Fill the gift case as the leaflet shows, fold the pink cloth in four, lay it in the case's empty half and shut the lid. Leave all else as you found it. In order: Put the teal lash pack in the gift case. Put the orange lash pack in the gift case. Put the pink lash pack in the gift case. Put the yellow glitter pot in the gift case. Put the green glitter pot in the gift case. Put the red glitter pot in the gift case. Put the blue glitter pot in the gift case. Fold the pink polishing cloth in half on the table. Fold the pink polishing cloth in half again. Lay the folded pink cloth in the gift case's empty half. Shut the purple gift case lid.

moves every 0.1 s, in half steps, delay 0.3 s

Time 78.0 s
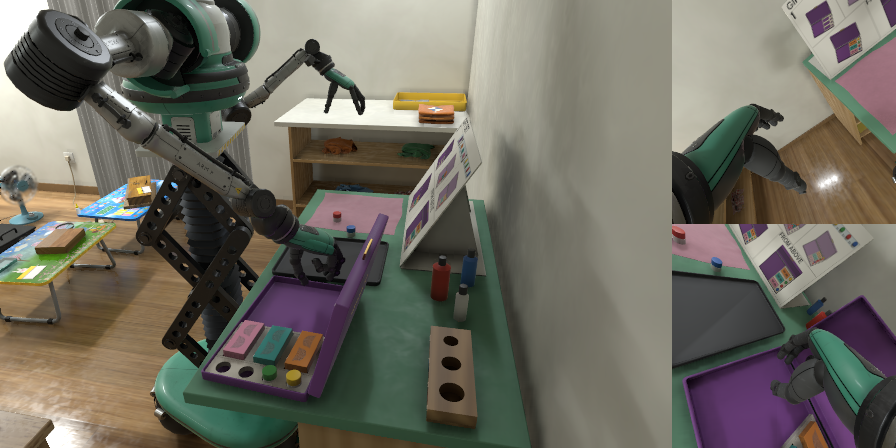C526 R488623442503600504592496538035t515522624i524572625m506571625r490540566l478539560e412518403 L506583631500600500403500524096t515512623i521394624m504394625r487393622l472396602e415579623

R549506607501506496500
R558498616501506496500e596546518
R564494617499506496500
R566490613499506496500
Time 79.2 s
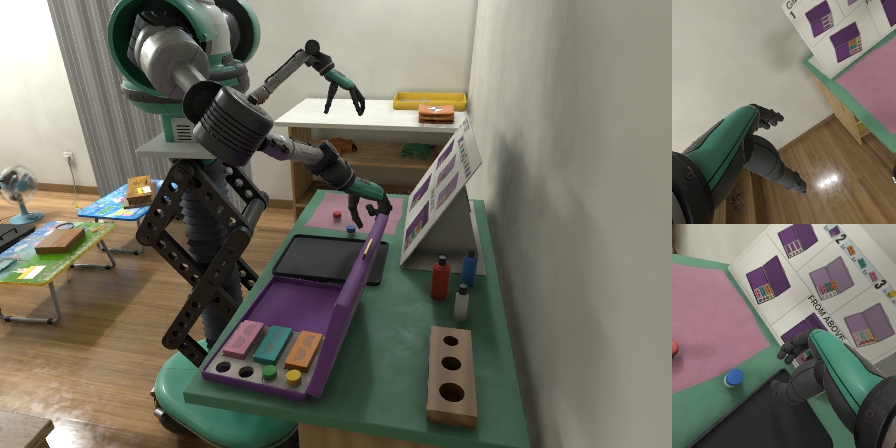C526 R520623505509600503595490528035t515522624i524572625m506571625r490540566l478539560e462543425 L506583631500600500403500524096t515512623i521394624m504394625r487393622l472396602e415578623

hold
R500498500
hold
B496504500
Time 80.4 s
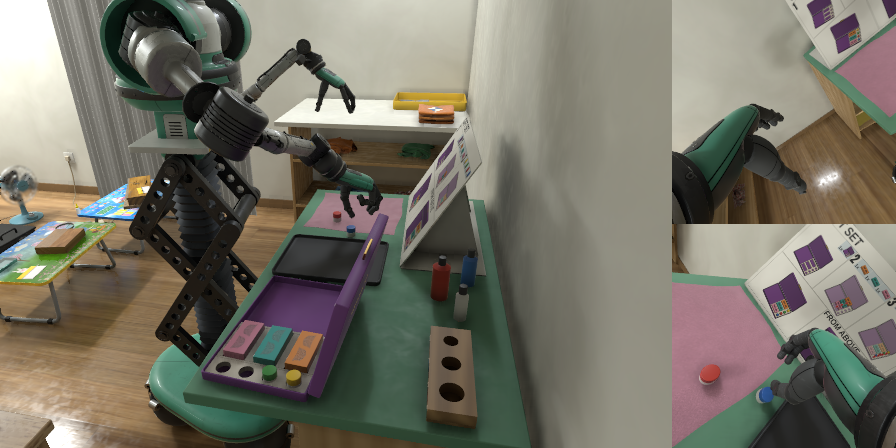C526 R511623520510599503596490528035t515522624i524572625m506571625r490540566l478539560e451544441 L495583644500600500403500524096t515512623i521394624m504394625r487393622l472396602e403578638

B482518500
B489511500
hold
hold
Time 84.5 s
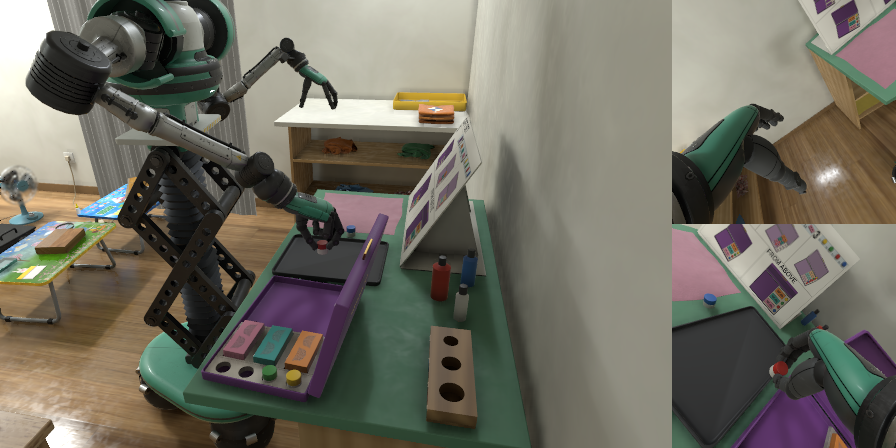C526 R487617455511599502599489512016t515532623i524564625m505562624r490542556l478542551e395520429 L483583657500600500403500524096t515512623i521394624m504394625r487393622l472396602e392578650

R448506374498524502500e467484502
R445508378500522500500
R449508391500520500500
R456510406500518500500
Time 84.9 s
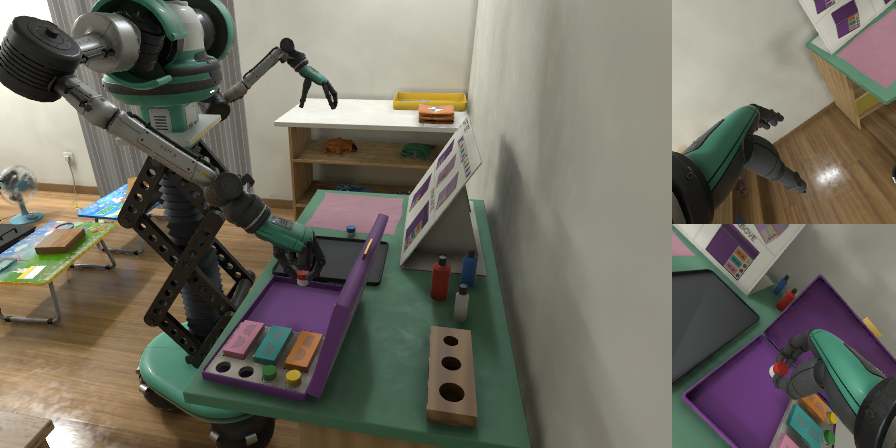C526 R477618428510599499599490495016t515532623i524564625m505562624r490543556l478542551e386516430 L483583657500600500403500524096t515512623i521394624m504394625r487393622l472396602e392579650

R459506410500518500500
R454508399500518502500
R453514397500520502500
R463528425500514500500
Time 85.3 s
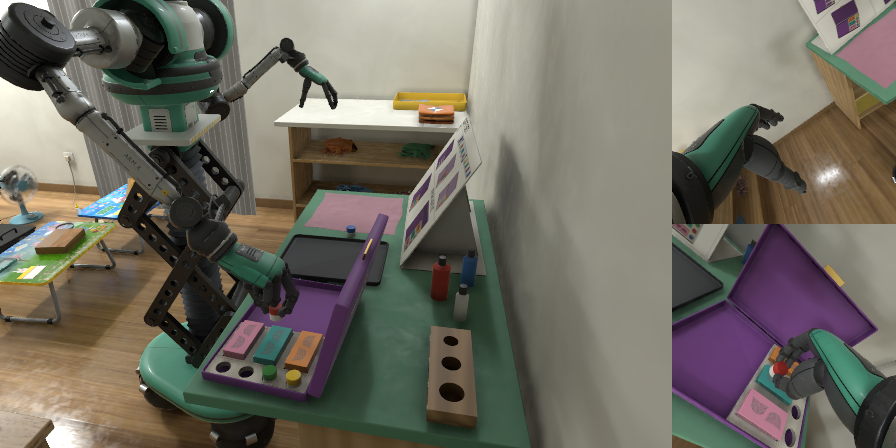C526 R467619405511599498597489480016t515532623i524564625m505562624r490543556l478542551e386512430 L483583657500600500403500524096t515512623i521394624m504394625r487393622l472396602e392578650

R479538457498508500500
R492530481498504500500
R501518496
R502508500t501519494
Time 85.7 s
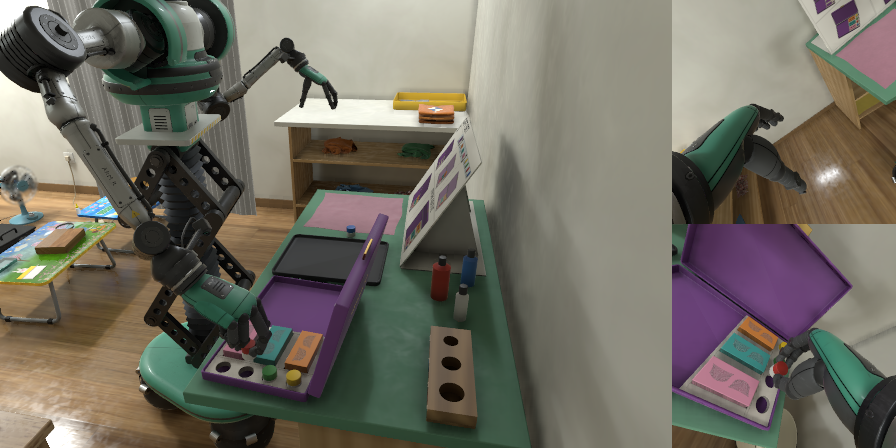C526 R459625389510599497595490471016t515532623i524564625m505562624r490543556l478542551e390515429 L483582657500600500403500524096t515512623i521394624m504394625r487393622l472396602e392578650

hold
R500500500
hold
hold
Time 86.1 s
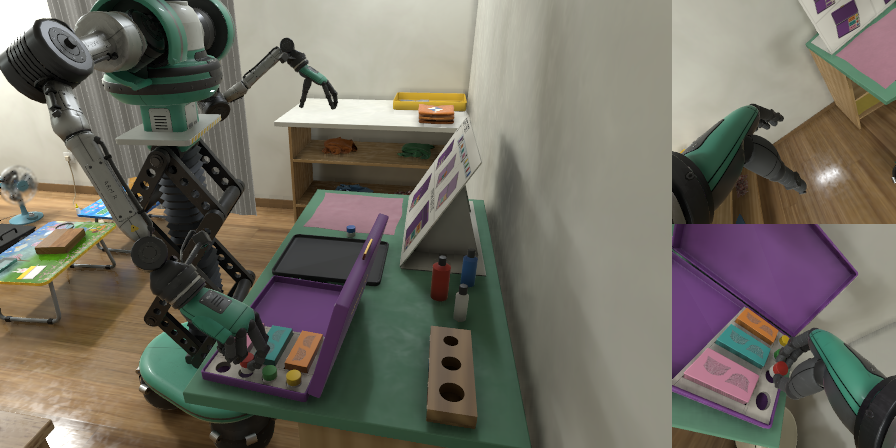C526 R459627388510599497595489470015t515532624i524564625m505562624r490543556l478542551e391517429 L484583657500600500403500524096t515512623i521394624m504394625r487393622l472396602e392578650

hold
R498502502
R494504503502500500500
R493506505
R496506501
R500506502
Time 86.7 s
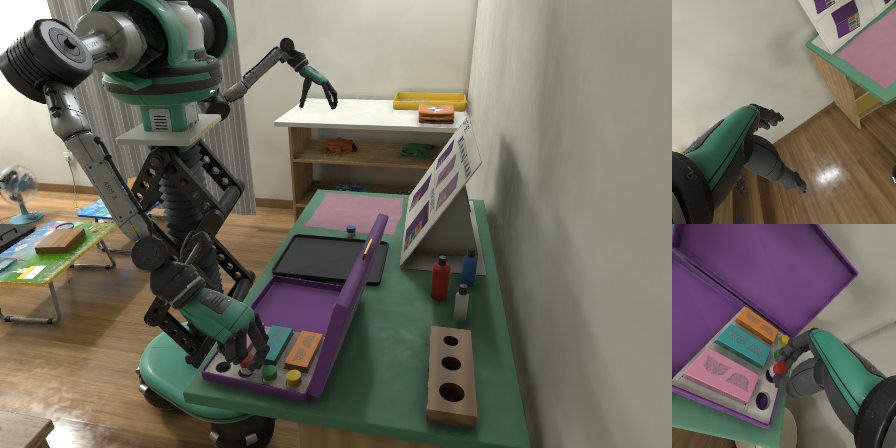C526 R459628388510599497595489470015t515532624i524564625m505562624r490543556l478542551e391518429 L483583657500600500403500524096t515512623i521394624m504394625r487393622l472396602e392578650

R500506500
R500504500
hold
R500502500
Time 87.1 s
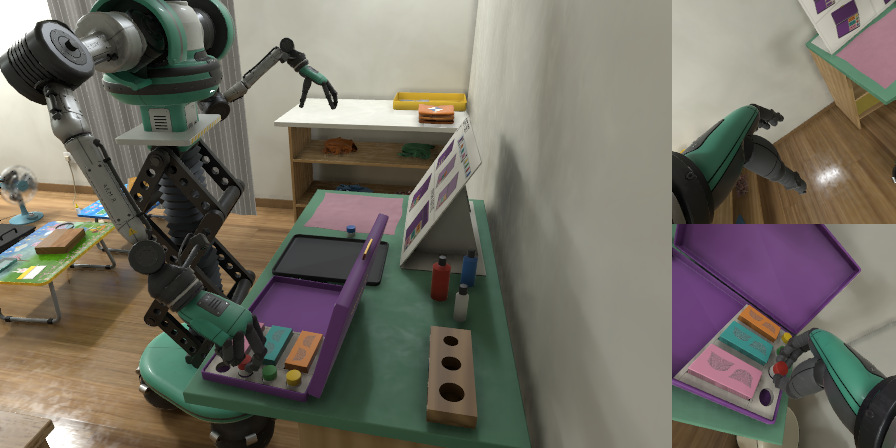C526 R458629389510599498595490470015t515532624i524564625m505562624r490543556l478542551e391519429 L483583657500600500403500524096t515512623i521394624m504394625r487393622l472396602e392578650

R500506500
R500508500
R498508500
R498508500
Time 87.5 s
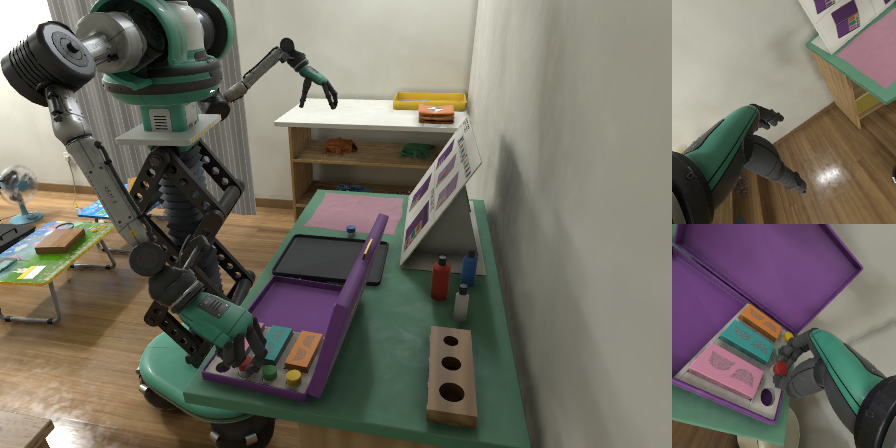C526 R458630389510599498595490470015t515532624i524564625m505562624r490543556l478542551e392519429 L483583657500600500403500524096t515512623i521394624m504394625r487393622l472396602e392578650

hold
R500500500t500518493i498488496m501492497
hold
hold
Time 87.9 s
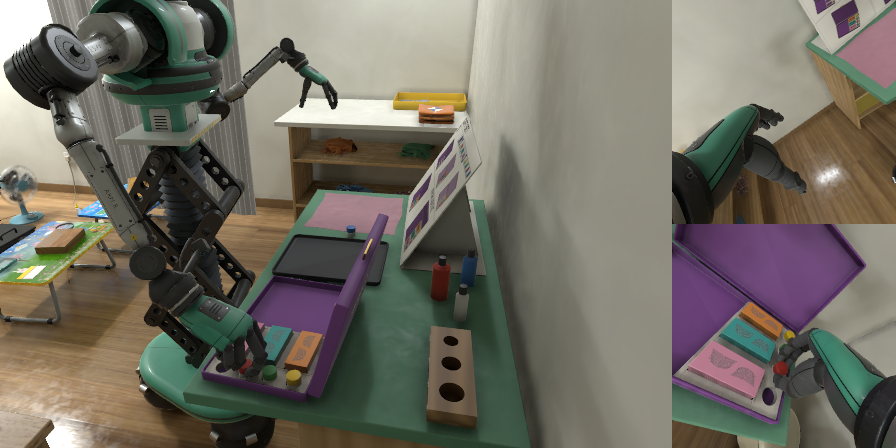C526 R458631389510599497595490470015t515533624i524564625m505562624r490543556l478542551e392520429 L483583657500600500403500524096t515512623i521394624m504394625r487393622l472396602e392578650

hold
hold
hold
R500500500500498500500t501514496i498492498m500494498
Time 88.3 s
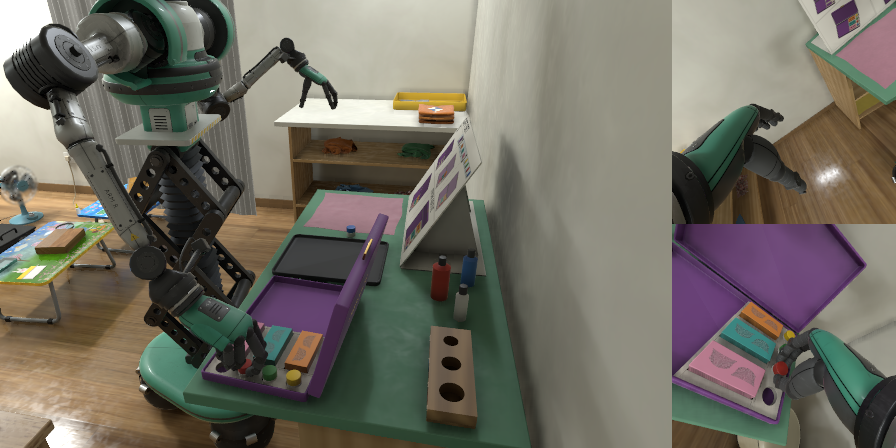C526 R458631389510599498595490470016t515532624i524563625m507562624r490543556l478542551e392520429 L483583657500600500403500524096t515512623i521394624m504394625r487393622l472396602e392578650

Rt500505499i499497499m500498499
R500500500500498500500t500499500i500501500m500501500
Rt500499500i500501500m500501500
Rt500498500i500501500m500501500
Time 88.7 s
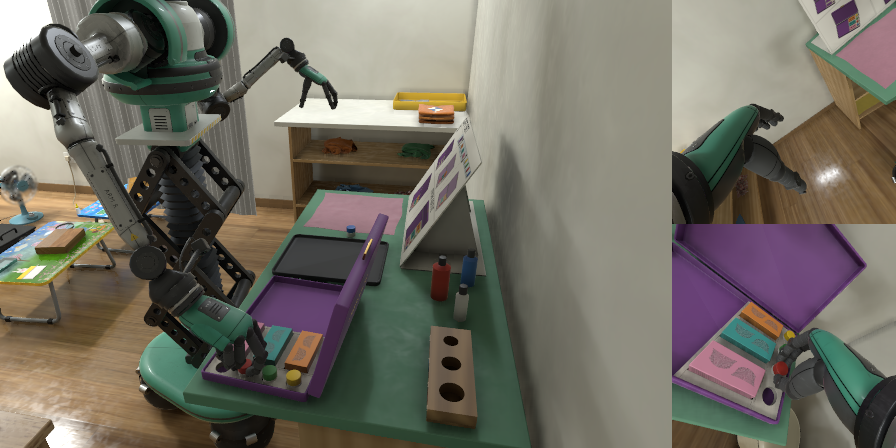C526 R458631389510599498595490471016t515532624i524564625m507563625r490543556l478542551e392520429 L483583657500600500403500524096t515512623i521394624m504394625r487393622l472396602e392578650

Rt500497500i500502500m500502500
R500498500t500493500i500505500m500506500r500499501l500499501
R500492502t500490501i500507500m500507500r500499502l500500503
R503468506t501491501i500504500m500505500r500498506l501498505
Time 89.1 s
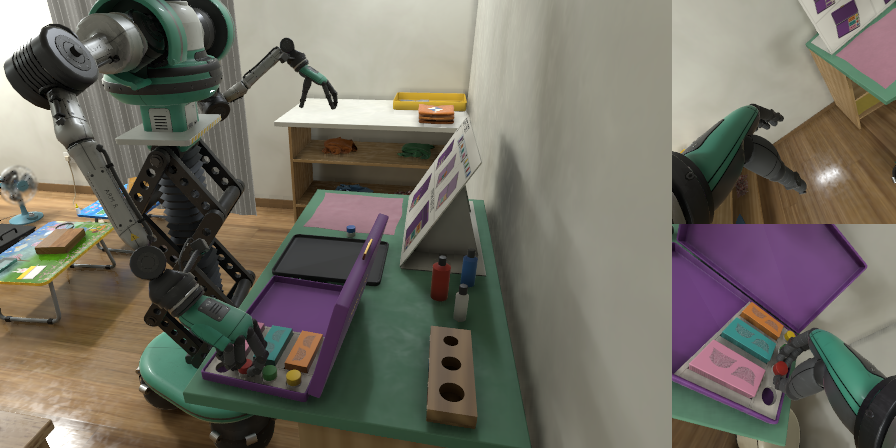C526 R458631389510599498595490471020t514530624i524566625m507565625r490543556l478542551e392520429 L483583657500600500403500524096t515512623i521394624m504394625r487393622l472396602e392578650

R506448513t501497500r500499504l500499503
R511456524r500497504l501498503
R516476536t500501500r500498503l501499503
R517486540r500499503
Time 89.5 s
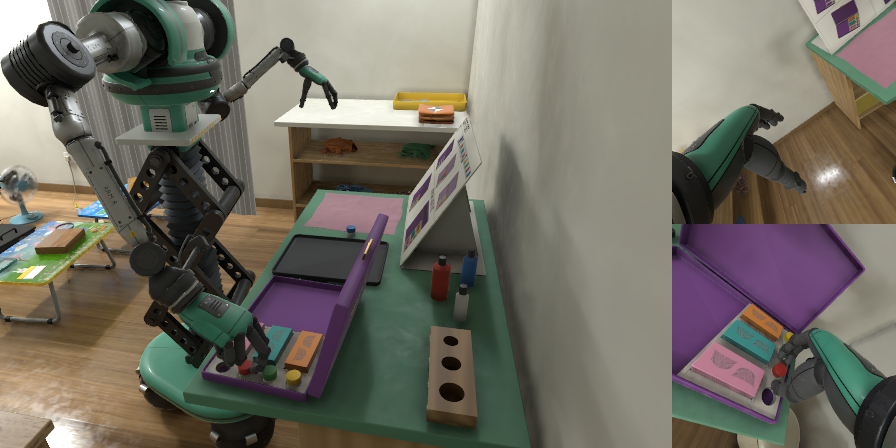C526 R458627390510599498595490471036t515521624i524572625m507572625r490541560l478540555e389515429 L484582657500600500403500524096t515512623i521394624m504394625r487393622l472396602e392578650

R517488540
R517488540r500501501l500500501
R514488534500498502500r500501501l500500501e471514502
R509494527r500501501e465524504
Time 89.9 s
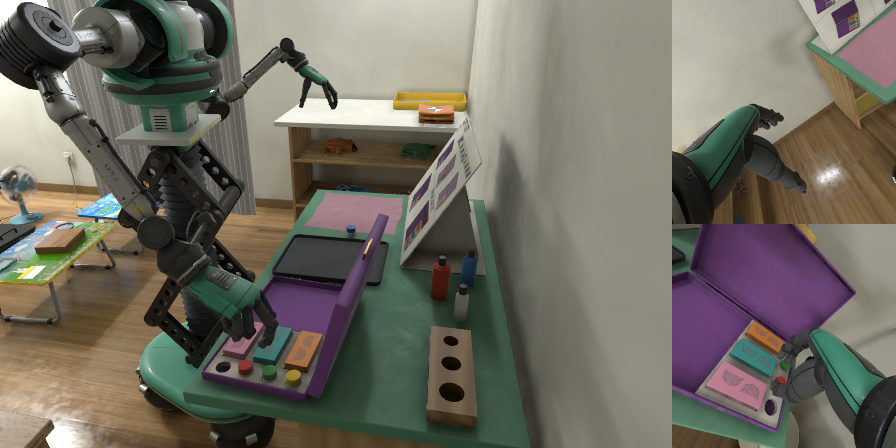C526 R462621397510599498595490471035t515522624i524572625m507572625r490539564l479539558e386512430 L483583657500600500403500524096t515512623i521394624m504394625r487393622l472396602e392578650

R511498524r500500501e469528504
R511500524r500500501e477526505 Le504504502
R511500524500500498500
R510496519
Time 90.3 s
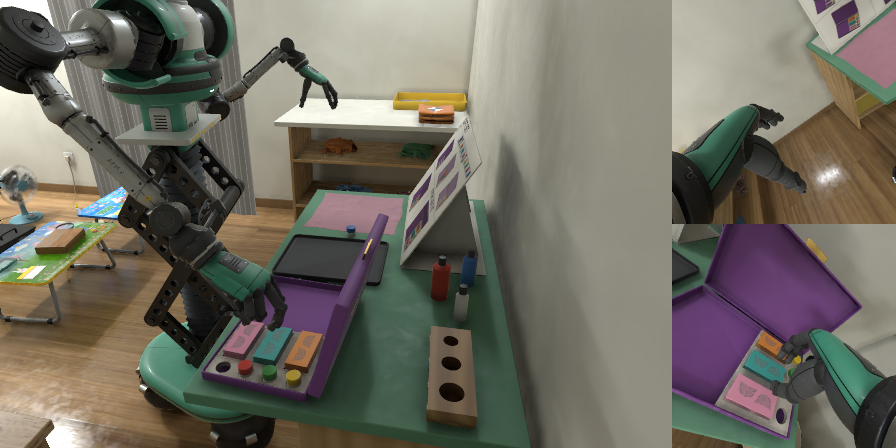C526 R464620404509600498596491472035t515522624i524572625m507572625r490540565l479539559e379516431 L483583657500600500403500524096t515512623i521394624m504394625r487393622l472396602e392579650

R508498519
R508498519
R510498519
R510498519e500500500
